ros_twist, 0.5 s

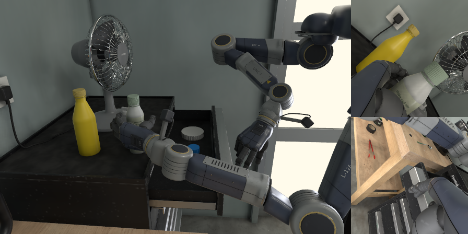R 302 22 914, 17 0 -99, 63 77 11, 96, tips 15 -10 124, 24 104 125, 6 103 126, -10 41 66, -21 39 60. L 650 6 1064, 18 -98 3, -98 -18 -9, 85, tips 15 5 124, 20 -93 125, 4 -97 126, -13 -99 122, -28 -97 106. Camera 447 680 1351, 11 -92 -38, -99 -11 -3

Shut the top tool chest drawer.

right_twist: {linear: {x: 0.156, y: 0.003, z: 0.000}, angular: {x: 0.00, y: 0.00, z: 0.00}}
right_gripper: {position: 0.096}
right_thumb: {thumb_x: 0.000, thumb_y: 0.000, thumb_z: 0.000}
right_index: {index_x: 0.000, index_y: 0.000, index_z: 0.000}
right_middle: {middle_x: -0.002, middle_y: 0.004, middle_z: -0.001}
right_ring: {ring_x: 0.000, ring_y: 0.000, ring_z: 0.000}
right_little: {little_x: 0.000, little_y: 0.000, little_z: 0.000}
left_twist: {linear: {x: -0.025, y: 0.120, z: 0.007}, angular: {x: 0.00, y: -0.01, z: -0.01}}
left_gripper: {position: 0.089}
left_thumb: {thumb_x: 0.000, thumb_y: 0.000, thumb_z: 0.000}
left_index: {index_x: 0.001, index_y: -0.006, index_z: 0.001}
left_middle: {middle_x: 0.000, middle_y: 0.000, middle_z: 0.000}
left_ring: {ring_x: 0.000, ring_y: 0.000, ring_z: 0.000}
left_little: {little_x: 0.000, little_y: 0.000, little_z: 0.000}
